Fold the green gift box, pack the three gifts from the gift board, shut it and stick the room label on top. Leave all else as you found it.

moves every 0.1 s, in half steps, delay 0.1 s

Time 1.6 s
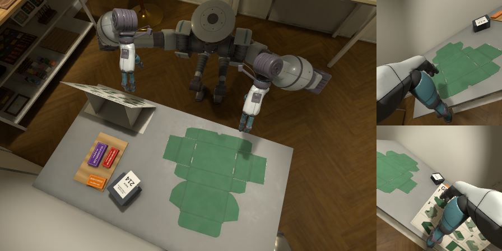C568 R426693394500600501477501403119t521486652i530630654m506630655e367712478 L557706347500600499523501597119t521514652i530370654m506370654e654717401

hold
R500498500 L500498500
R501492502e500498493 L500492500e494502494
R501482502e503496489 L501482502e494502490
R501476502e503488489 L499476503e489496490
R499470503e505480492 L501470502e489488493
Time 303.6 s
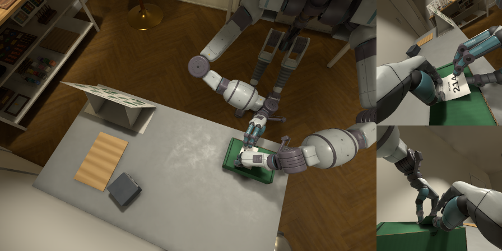C568 R566733320461534414449415489019t523535654i530575655m506575654e504719429 L559736297500600500599500488024t521464653i530420654m506420654e690692330

R513502537e506544541
R512502535e508544542
R511502533e511544542 Lt503500501m500498502
R512502532e513542541
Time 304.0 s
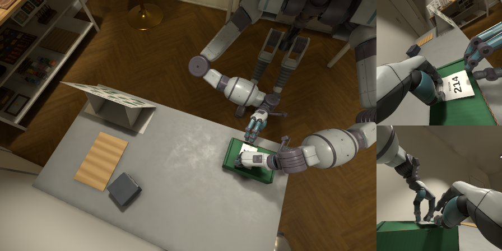C568 R569732328461535415449415489014t521540653i530575655m506575654e506728437 L559736297500600500599500488024t521464653i530420654m506420654e689692330

R507502519e508526525
hold
hold
hold
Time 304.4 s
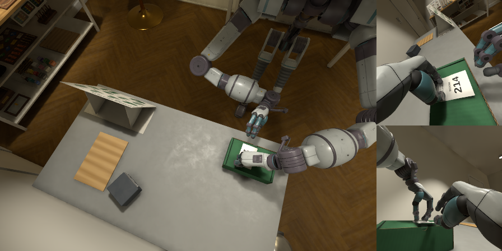C568 R570732332461534414449415489014t521540653i530575655m506575654e507731441 L559736297500600500599500488024t521464654i530420654m506420655e689692330

hold
R499502498
R498504497 Lt503501500m499497501
hold
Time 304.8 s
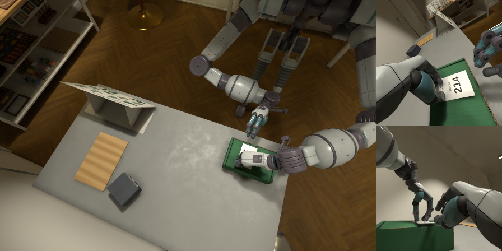C568 R570732332461534414449415489014t521540653i530575655m506575654e507731441 L559736297500600500599500488024t521464654i530420654m506420655e689692330

hold
hold
hold
hold
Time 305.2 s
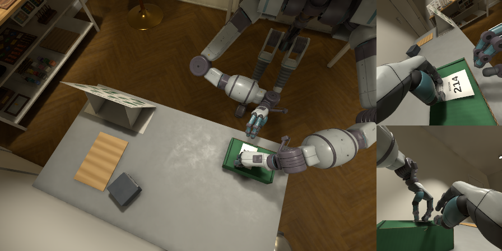C568 R570733332461534414449415489014t521540653i530575655m506575654e507731441 L559736297500600500599500488024t521464653i530420654m506420654e689692330

hold
R466486506508490505500t500497500i500504500m500504500 L501500502
R437468515515480510500t500494500i500507500m500507500e413428561 L504482507
R414462516519476512500t500491500i500510500m500510500e396400579 L508476525t501500500
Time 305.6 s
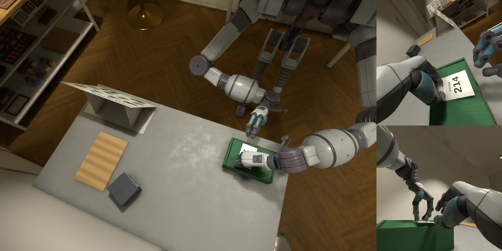C568 R566731333464536414452414484017t521539653i530577655m506577654e499725447 L560735297500600500599500488026t524465654i530420654m505418655e690691330

R413470515520476514500t500489500i500511500m500510500e404396585 L516486542t498499499m501501499
R412478508522474513500t500489500i500511500m500511500e415396592 L517516536t498499500m501502499
R411482499522474513500t500489500i500511500m500511500e427396592 L510538520t498500500
R408484490522474513500t500490500i500509500m500510500e440396587 L503534505
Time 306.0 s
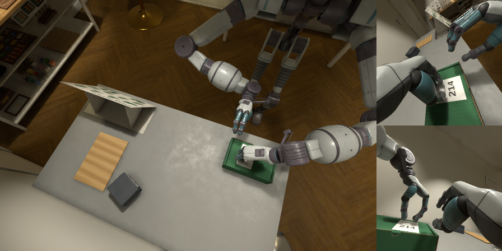C568 R548725335475546415464414464044t521526653i530591655m506591654e481703465 L562735304500600500599500488025t522464653i530420654m506419655e695693331

R407484485521474511500m500506500e453402581 L500512500
R406486484521474511500e464412577 L503494505
R408486483522474513500e473420572 L505474513t499500500
R409484484522476513500e480428563 L510472529
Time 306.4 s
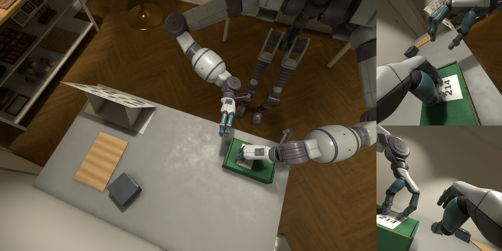C568 R529722332485556419480418446059t521518653i530598655m506598654e473685480 L562735305500600500599500488025t522465653i530420654m506419655e696692331

R416482487519478512500e486438550 L517490544
R447490492511484507500 L516524539
R479496496 L511538522
L502534508
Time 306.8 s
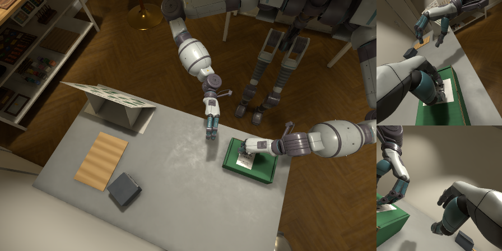C568 R516719330492564424494423436060t521518653i530598655m506598654e471676487 L565735312500600500599500488025t521465653i530420654m506419655e701694332

hold
hold
hold
L513472495501498502500t501504500i500496500m499495500
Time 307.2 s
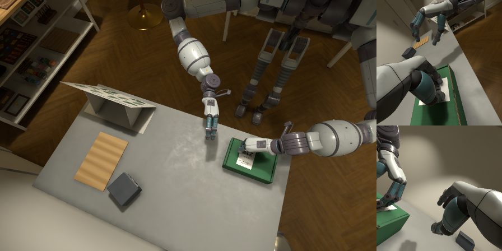C568 R516719330492564424493423436060t521518653i530598655m506598654e471677487 L565736313500600500599500488025t521465653i530420654m506420654e701694332

L532436488501494506500t501509500i500492500m499490500e540472497
L561426473501490509500t500511500i499490500m500489500e569468503
L589448466501490509500t500511500i499489500m500490500e590480514
L602464460501492509500t500510500i500490500m500491500e597488522
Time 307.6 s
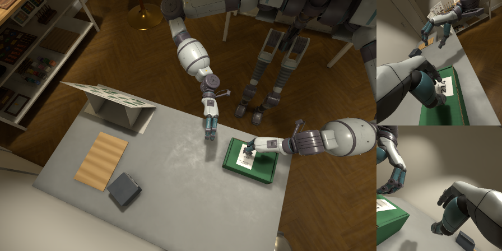C568 R516719330492564424493423436060t521518653i530598655m506598654e471676487 L577724308495600500600505494047t521476653i530408654m506408654e714689333

L603470457501492509500m500494500e594488525
L600470457502492508500e591486527
L600472457501492506500
L601470458501492506500
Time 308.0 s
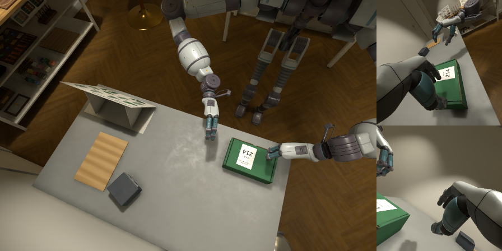C568 R516720330492564424493423436060t521518653i530598655m506598654e471677487 L598718299489599499599511500060t521482653i530402654m506402654e733686338

L602468460501492506500
L601470458500492507500e575480537
L593474461500492507500e568480536
L559482474500494504500
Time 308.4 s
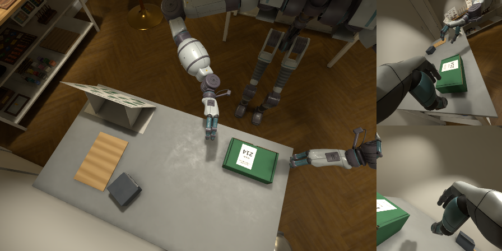C568 R516719330492564424493423436060t521518653i530598655m506598654e471676487 L619711291483599498598517506060t521482653i530402654m506402654e750683346

hold
hold
L497502499
hold
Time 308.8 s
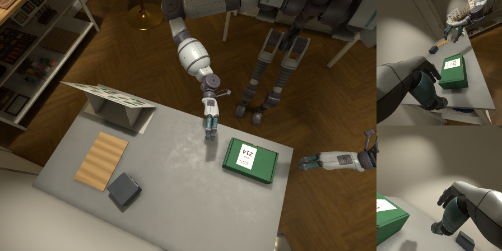C568 R516720330492564424493423436060t521518653i530598655m506598654e471676487 L621710289483598499598518507060t521482653i530402654m506402654e751682347

hold
hold
hold
hold
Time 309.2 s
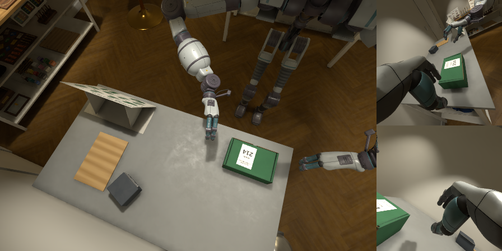C568 R516719330492564424493423436060t521518653i530598655m506598654e471676487 L622710289483598499598517507060t521482653i530402654m506402654e751682347

hold
hold
R500500500
hold
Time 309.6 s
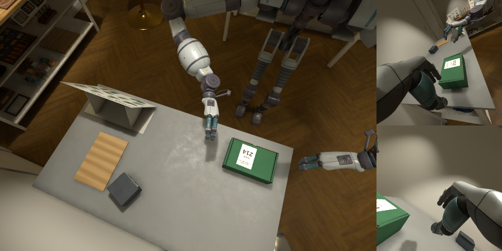C568 R516720330492564424493423436060t521518653i530598655m506598654e471676487 L622710289483598499598517507060t521482653i530402654m506402654e751682347

hold
hold
hold
hold
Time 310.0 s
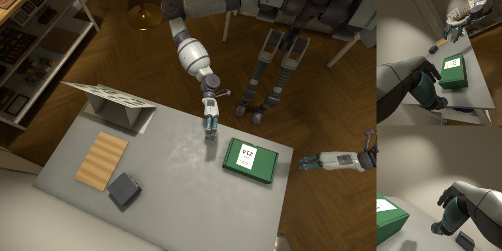C568 R516720330492564424493423436060t521518653i530598655m506598654e471676487 L622710289483598499598517507060t521482653i530402654m506402654e751682347

done
